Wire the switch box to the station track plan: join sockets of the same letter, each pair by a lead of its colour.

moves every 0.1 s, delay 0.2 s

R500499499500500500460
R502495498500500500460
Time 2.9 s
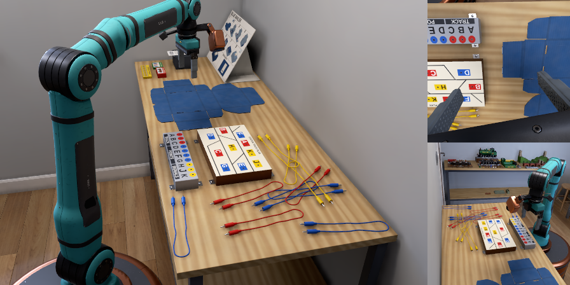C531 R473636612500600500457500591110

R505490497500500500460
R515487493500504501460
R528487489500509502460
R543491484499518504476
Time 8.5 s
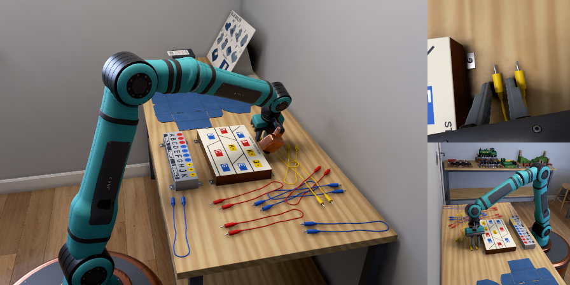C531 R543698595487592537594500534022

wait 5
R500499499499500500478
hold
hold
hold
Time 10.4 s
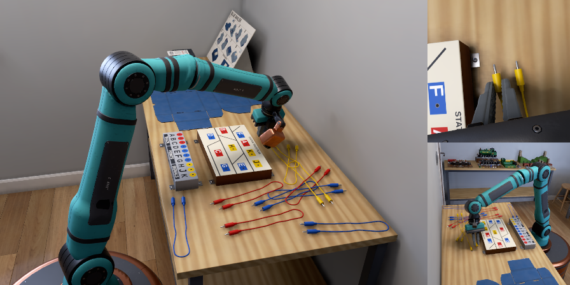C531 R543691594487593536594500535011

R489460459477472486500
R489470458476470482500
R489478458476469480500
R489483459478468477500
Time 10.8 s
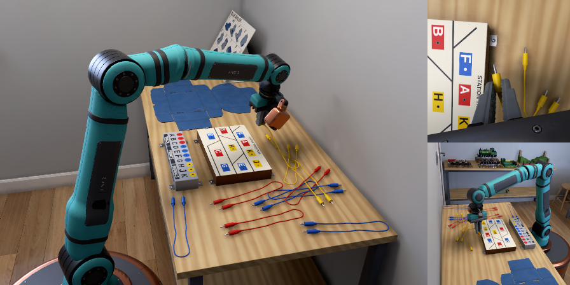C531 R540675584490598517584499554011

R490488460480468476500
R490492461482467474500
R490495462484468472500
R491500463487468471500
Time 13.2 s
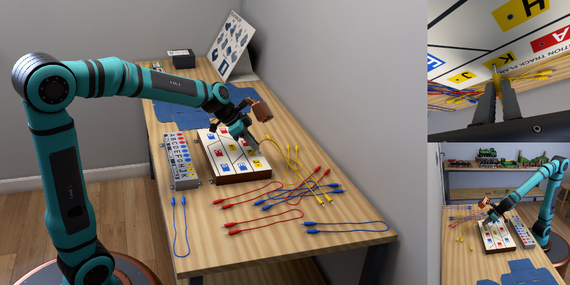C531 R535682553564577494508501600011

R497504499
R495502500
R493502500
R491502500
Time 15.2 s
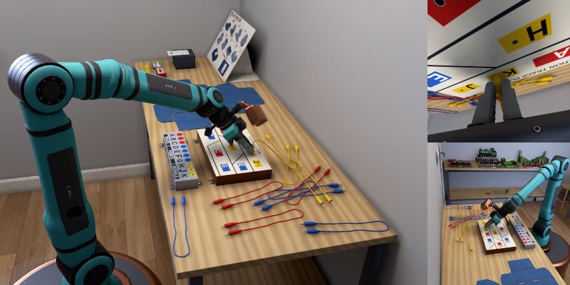C531 R531686554565576494509500600011

R501501499500500502510
R501500499500500502507
hold
hold
R497495499
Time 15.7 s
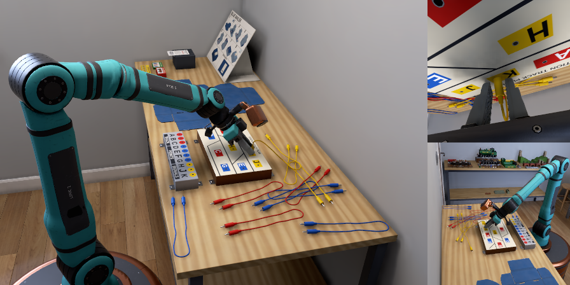C531 R531687554564576494509501600019

R494491500
R489485500
R482476501
R477468501
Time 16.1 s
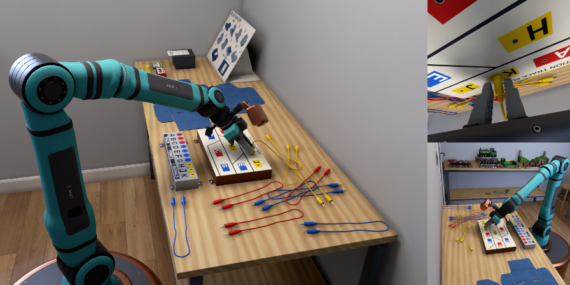C531 R531686554564577494509501600018

R472459504501502502500
R469455507501506506504
R475462514503513514500
R484472520504521522500
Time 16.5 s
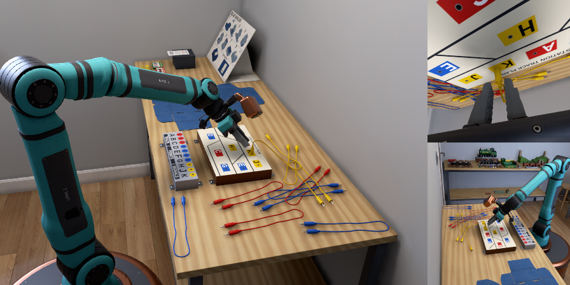C531 R525677554564577494509500600018

R496484525507527527500
R506492528509530530500
R514498529512531530500
R520502530514531530500
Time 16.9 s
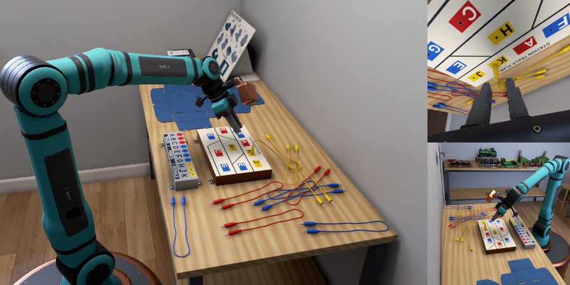C531 R519667559547587488527499596022

R526505530517531528500
R531507531519531526500
R535510531521531524500
R539512531522531522500
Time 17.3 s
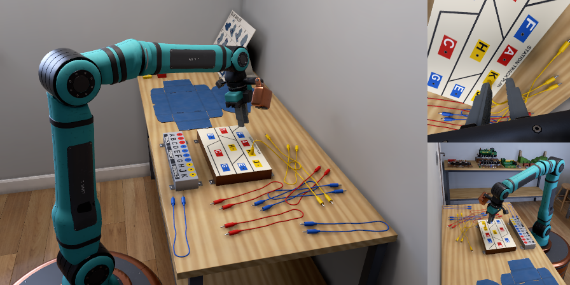C531 R523667567518598489553499584022

R543515531524530520500
R545518531524529517500
R544520530523525514500
R541521527520521510500
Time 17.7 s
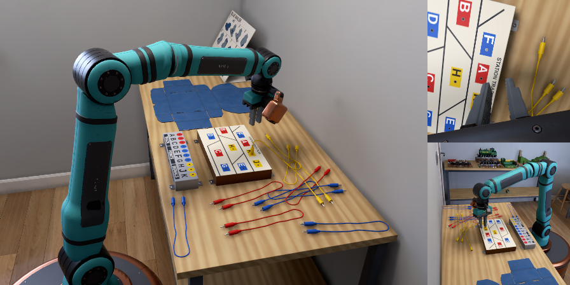C531 R534671577493599510578499562022

R533521523515515507500
R525519518509510504500
R515515512
R507509507502503500500
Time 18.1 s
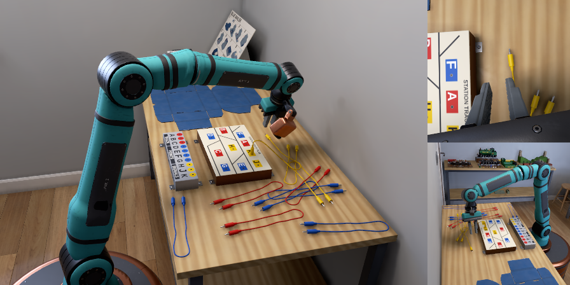C531 R548677586485592536592500539022

hold
hold
hold
hold
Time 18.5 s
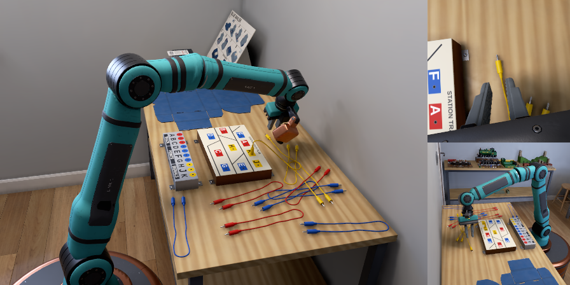C531 R553682590485589542595500533022

R498507503
R497515507501501500500
R495525511501502500500
R495530514501503500500
R494531515
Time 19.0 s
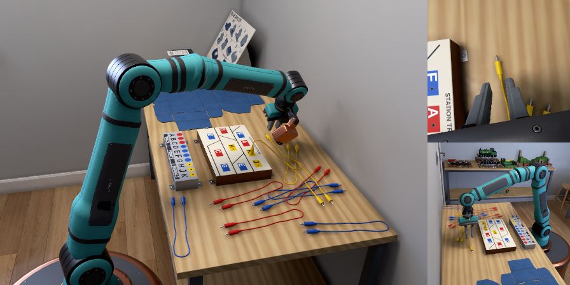C531 R553684591486589543595500532022

R495529514
R495523511
R496516508
hold
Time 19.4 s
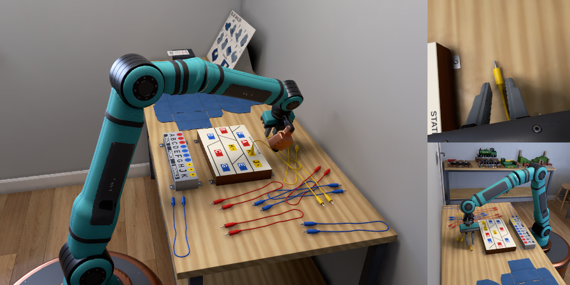C531 R552693595486589544595500530022

hold
hold
R500499500500500500478
hold
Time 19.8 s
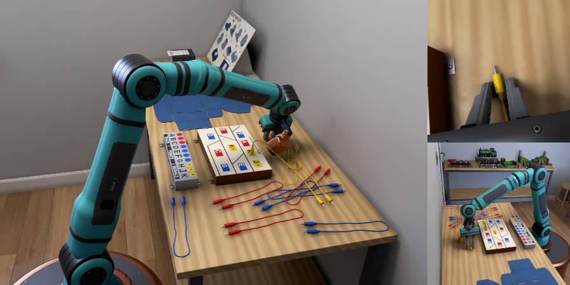C531 R551698598487589544595500530022

hold
hold
R499499499
hold
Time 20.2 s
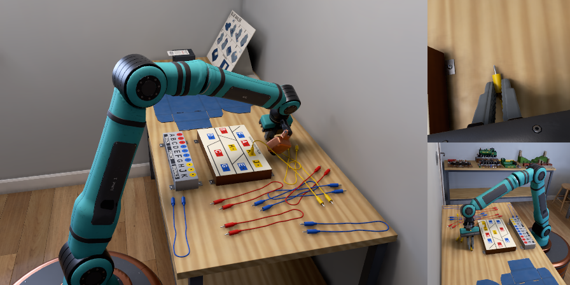C531 R551698598487589544595500530011

hold
R499491499
R498480498
R494464493
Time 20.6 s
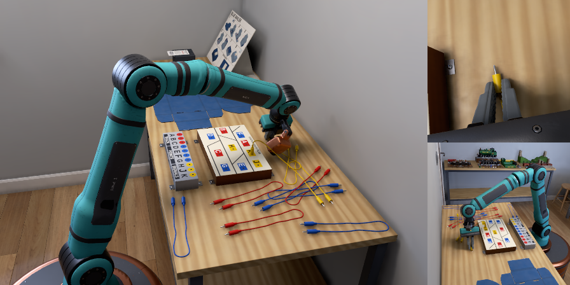C531 R551698598487589544595500530011

R487451485499499499500
R475445472495496498500
R462445459489492496500
R452453448483488493500
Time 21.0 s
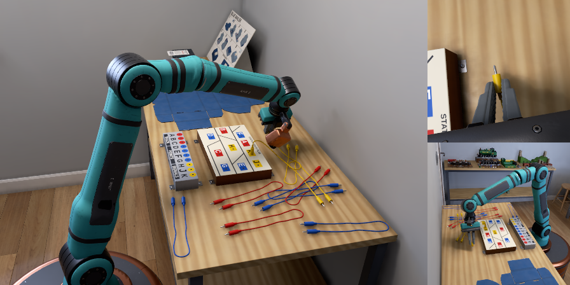C531 R549688595487589543595500530011

R446462441479485491500
R444471438477483489500
R443479436476483487500
R442484435475482485500
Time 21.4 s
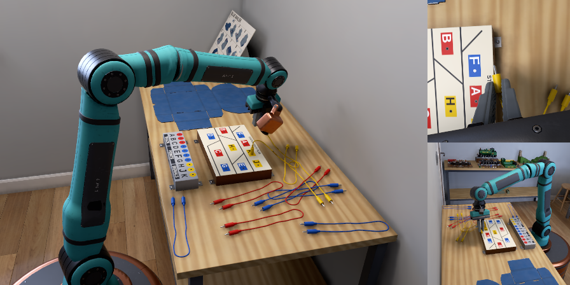C531 R534674581489596526591499542011

R442487435475481484500
R442491435475481482500
R443494435476481481500
R444497436477481479500
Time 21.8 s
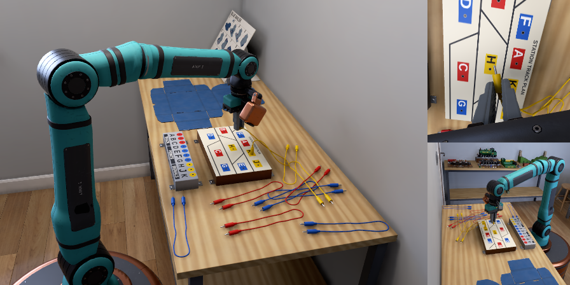C531 R516669561502600500581499559011

R444499436478480478500
R445503437479480477500
R448507439481480476500
R454513445484482477500
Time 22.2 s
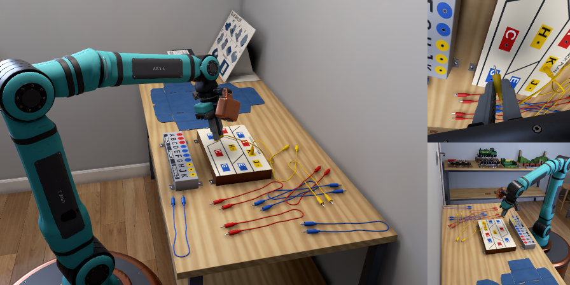C531 R501668545522596480569499572011

R462519452487484480500
R474524464491489486500
R485526476495493491500
R493522487
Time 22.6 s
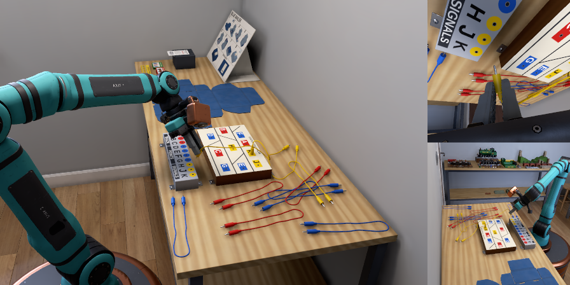C531 R485672526551580470551499586011

R497515494
hold
hold
hold
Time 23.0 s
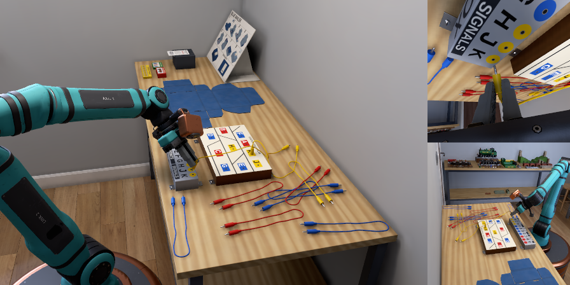C531 R482679521557576470548499588011

hold
R500503499
R501507498499500501500
R502509497
R503508497
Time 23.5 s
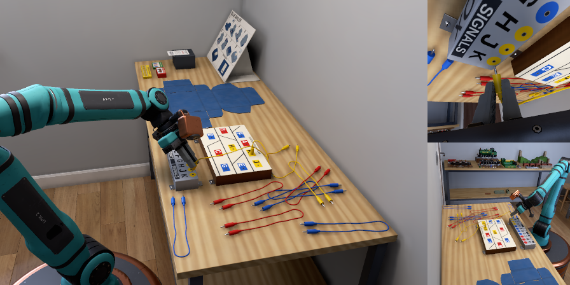C531 R482680521557577470548499588011

R503506497
R502504498
R500504499
R499504500
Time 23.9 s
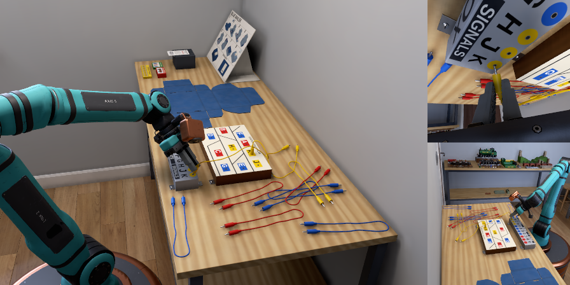C531 R483682520556577469548500588011

R497503501
R494503501
R493503502
R492503502
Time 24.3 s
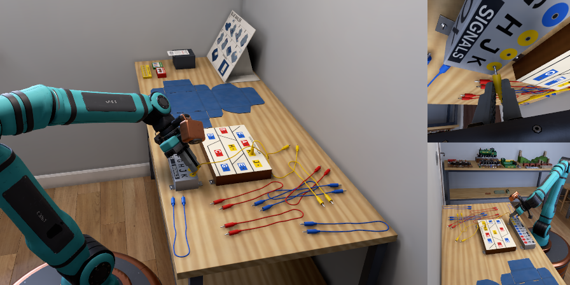C531 R483683520557576469548500588011

R492503502
R493503502
R493503502
R494503502
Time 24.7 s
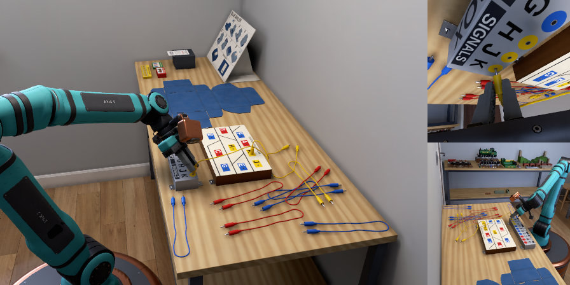C531 R482683521557576469548500588012

R495504502
R497505501
R498507500
R498509500
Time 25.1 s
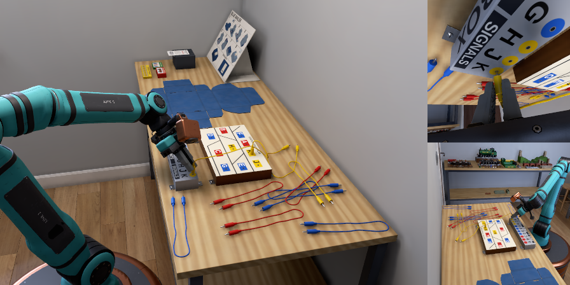C531 R481683522557576469547500588011

R499512500
R499516499
R500516499
R500514499
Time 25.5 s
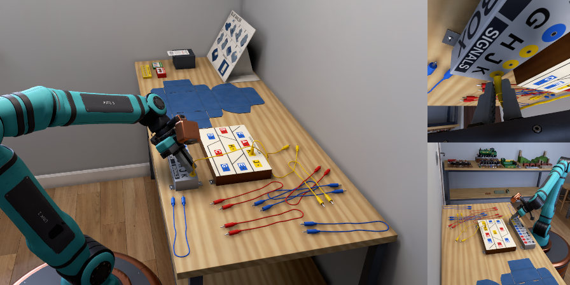C531 R480685522558576469547500588011

R500512499
hold
hold
hold
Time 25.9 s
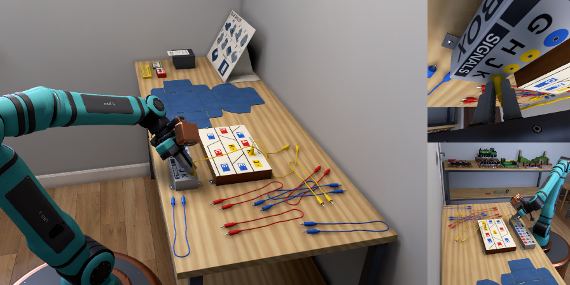C531 R480686522558575469547500588011

R500505498
R500501498501501502510
R500499498501501502507
hold
R499496500500500501500
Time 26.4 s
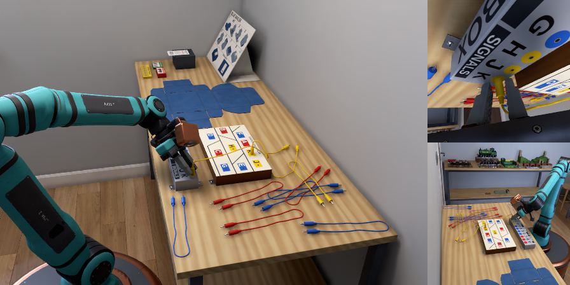C531 R480687522557576469548500588019

R499497500
R495493502
R491487505
R485478508
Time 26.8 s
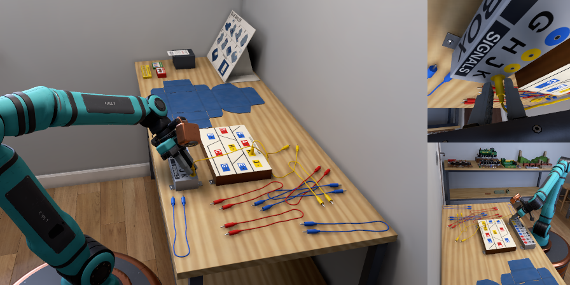C531 R480686522556576469548500588018

R483470510
R489464513
R500462516501502501504
R518465523502509504500
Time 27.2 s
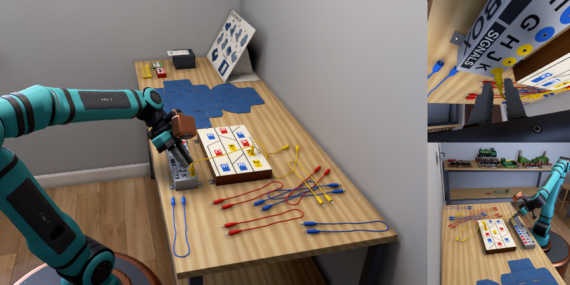C531 R476680524556576469548500588018

R534471529505518507500
R546479533507526510500
R553486535509532511500
R556492534511535511500
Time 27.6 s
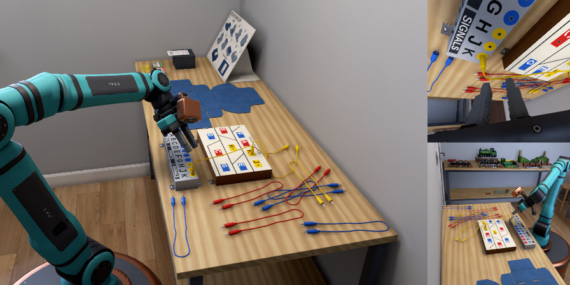C531 R482669531549580466557500582022

R556496533512536510500
R556498532514537509500
R555500531515537508500
R555501530515537507500
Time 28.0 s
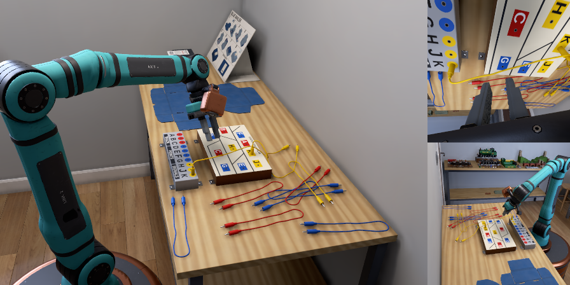C531 R499667542526589462583500556022

R555503530516537505500
R555504530517537503500
R554504529517537501500
R553505529518537500500
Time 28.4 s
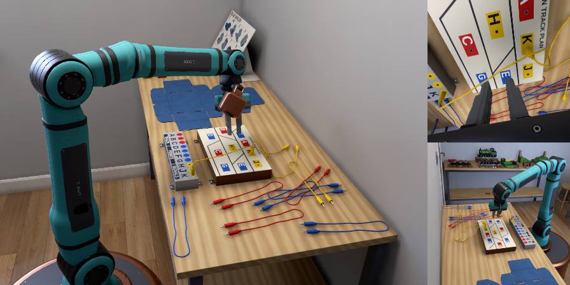C531 R516668551506596471598500519022

R553507529517537498500
R552509529518537497500
R552510528517538495500
R550511527517537493500
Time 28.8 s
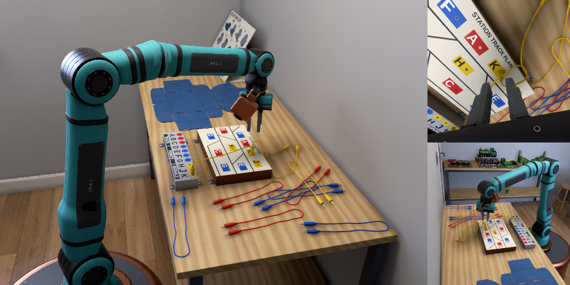C531 R533670560498599488598500480022

R549513526515536492500
R544516524513532491500
R539517521511528491500
R530519517509521493500
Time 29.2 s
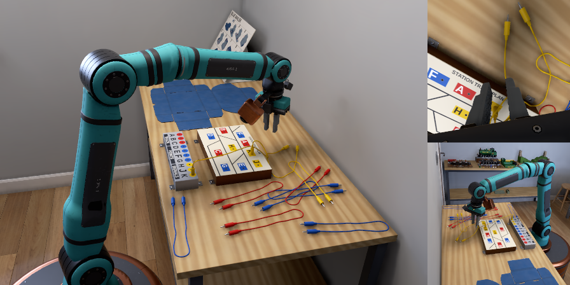C531 R549674569504600505582500443022

R522518513506514495500
R513514508503508497500
R507509504
hold
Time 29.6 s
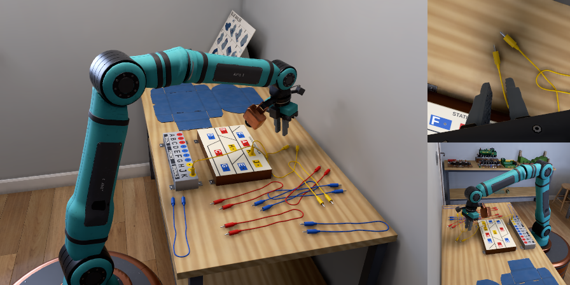C531 R558679573512599512568500427022

R500501500500501499500
hold
hold
hold
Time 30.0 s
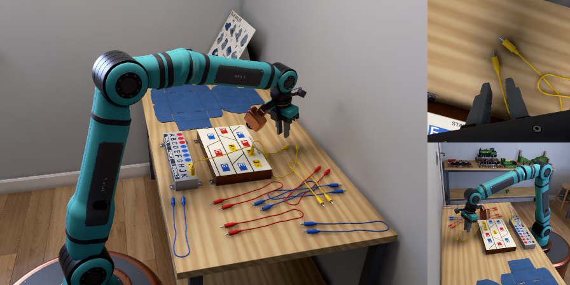C531 R560682575514598512566500424022

R504498495
R509498489
R517497480501500500500
R522496474
R523495473
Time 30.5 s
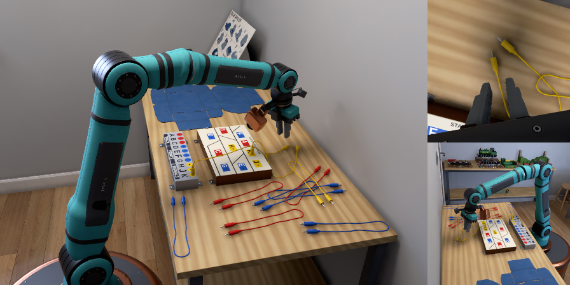C531 R561682574514598512565499424022

R521496475500500500500
R514497483
R508498489
hold
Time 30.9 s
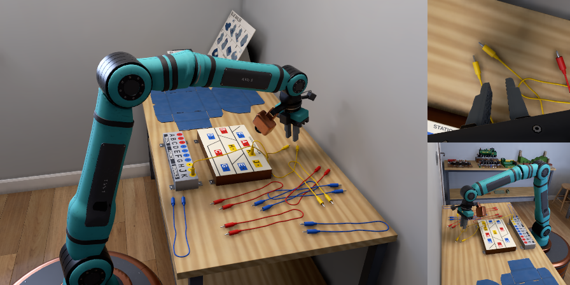C531 R568681566514598513565500424022

hold
hold
R500499499
hold
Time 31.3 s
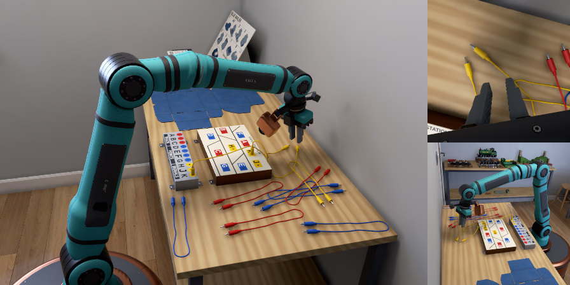C531 R570680563514598512565500424022

hold
R495503506
R491507512
R487511518
R485513520500499499500
R485516521
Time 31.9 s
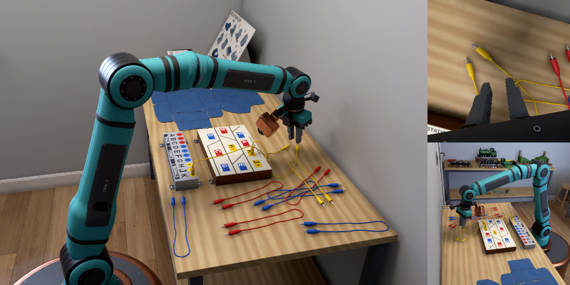C531 R569681565514598512565500424022

R486519521
R486524522
R488527521
R492527516
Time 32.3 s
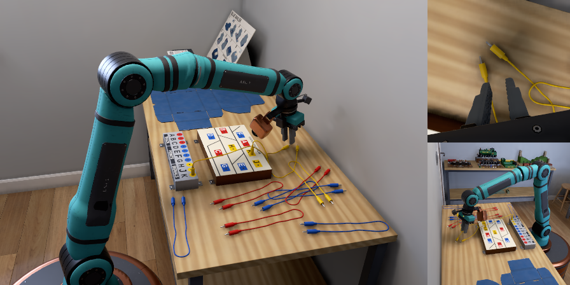C531 R564687572515598512566499425022

R496525511
R499520505
R501513502
hold
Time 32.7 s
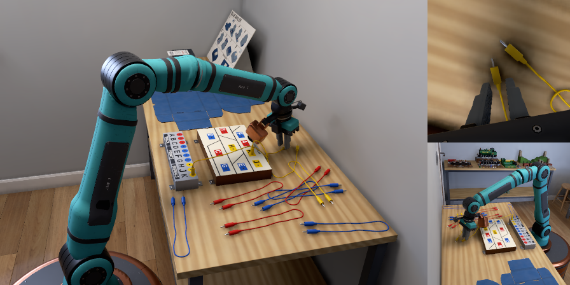C531 R562696577515598512566499425022

hold
hold
R499500499500500500478
hold
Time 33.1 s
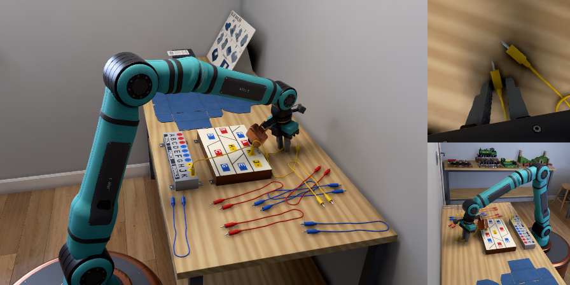C531 R563699577515598512566499425022

hold
R500499499
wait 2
R500491499500499500500
R499481499
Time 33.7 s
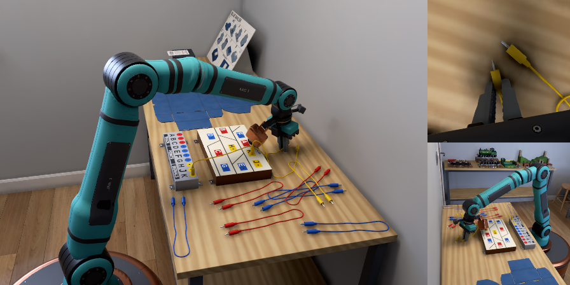C531 R563699577515598512566500425011

R495464498500498500500
R490450496500498501500
R480439492496493503500
R470435488492486507500
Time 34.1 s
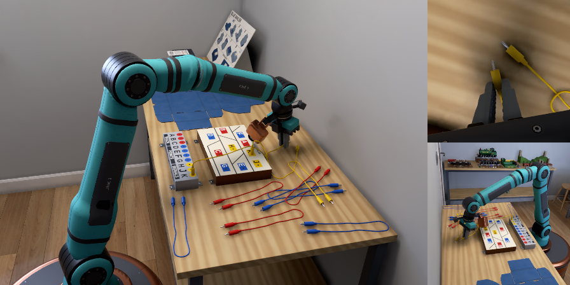C531 R562693577514598512567500426011

R461442485487478511500
R456452484483472513500
R454464483479468513500
R454473483477466512500
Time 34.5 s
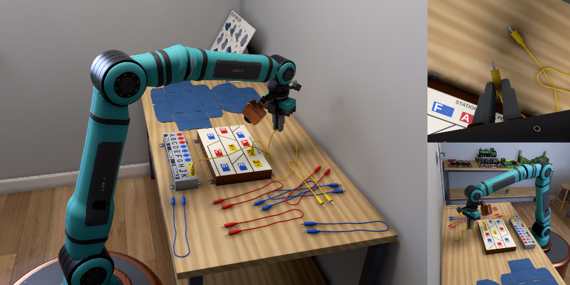C531 R553674574506600506577499437011

R455479482475465510500
R456484482474465508500
R457489482473465506500
R458492483473465504500
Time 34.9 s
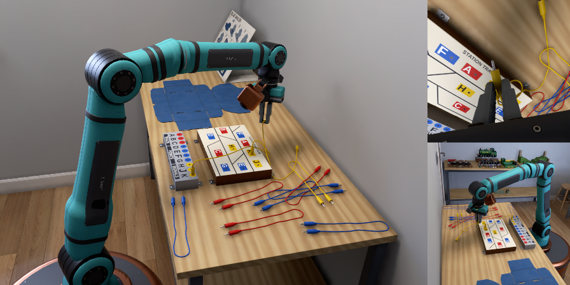C531 R540666569496598482595499468011

R459496484473464501500
R461500484473464498500
R463505484474464495500
R467510484475466493500
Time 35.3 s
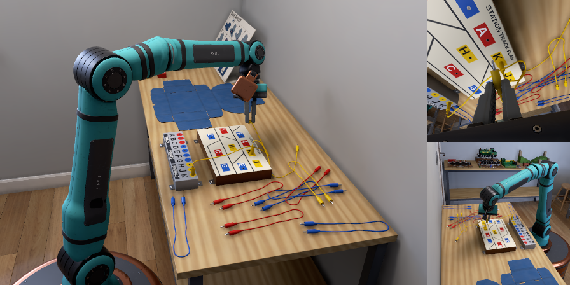C531 R528664565501591458600499501011

R475520485478469493500
R484528487482474493500
R493532490488483495500
R500531493494490497500
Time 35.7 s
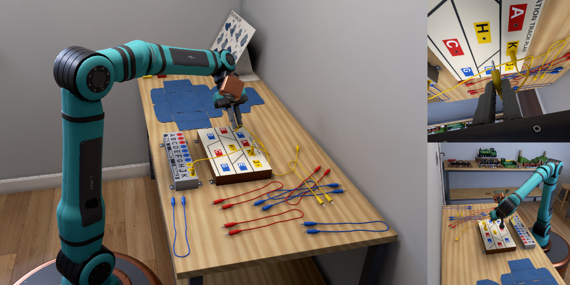C531 R518667561525576440593499538011

R503524496
R503515497
R502507498
hold
